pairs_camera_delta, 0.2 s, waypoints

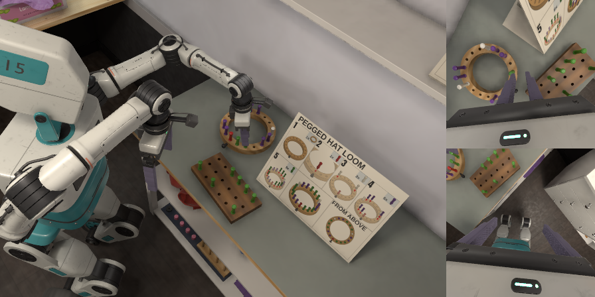R -170 47 1040, -8 61 79, -19 77 -61, 128. L 81 -35 1384, 10 61 79, -9 79 -60, 28. Base. Camera 1178, 8 -61 -79

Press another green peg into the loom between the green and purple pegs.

R: position x=+1 y=+0 z=+0 | L: position x=-30 y=+59 z=-42 rotation rx=-1.3 ry=+6.9 rz=+9.5 grip=-1 | base forward=+0 left=+0 turn_left=+0.0
